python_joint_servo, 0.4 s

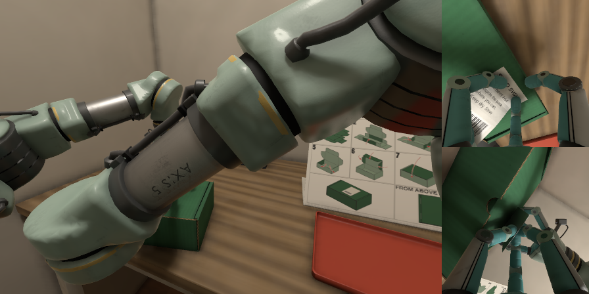R joints 148 -16 -109 107 -133 79 -80, 457 198 914, 90 21 -39, 38 9 92, 0, tips 0 -5 145, 4 5 145, -6 4 145. L joints 120 31 -95 79 -116 124 3, 551 195 879, 13 -1 -99, 99 -4 13, 33, tips 0 25 133, 21 -10 130, -21 -11 130. Torso joints 45. Base. Head 7 17. Camera 115 14 1125, 95 12 -30, 13 -99 0
right.servo_j([2.583, -0.276, -1.901, 1.859, -2.323, 1.378, -1.397])
right.gripper.move(0.000)
right.move_thumb(0.000, -0.005, 0.145)
right.move_index(0.004, 0.005, 0.145)
right.move_middle(-0.006, 0.004, 0.145)
left.servo_j([2.095, 0.542, -1.659, 1.375, -2.016, 2.167, 0.051])
left.gripper.move(0.033)
left.move_thumb(0.000, 0.025, 0.133)
left.move_index(0.021, -0.010, 0.130)
left.move_middle(-0.021, -0.011, 0.130)
torso.move(0.045)
base.move(0.000, 0.000, 0.000)
head.move(0.130, 0.300)

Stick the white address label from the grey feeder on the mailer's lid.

right.servo_j([2.587, -0.276, -1.898, 1.862, -2.321, 1.381, -1.397])
right.gripper.move(0.037)
right.move_thumb(0.000, 0.020, 0.127)
right.move_index(-0.027, -0.015, 0.114)
right.move_middle(0.025, -0.015, 0.115)
left.servo_j([2.132, 0.523, -1.721, 1.327, -1.958, 2.280, -0.043])
left.gripper.move(0.036)
left.move_index(0.023, -0.014, 0.134)
left.move_middle(-0.023, -0.014, 0.134)
base.move(0.000, 0.000, -0.001)
